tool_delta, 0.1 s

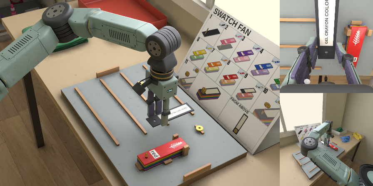R 66 799 883, 0 100 1, 51 0 -86, 39. Base. Camera 903, 1 63 78, 100 -1 0

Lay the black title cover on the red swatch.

R464538497500500500491 B500500500
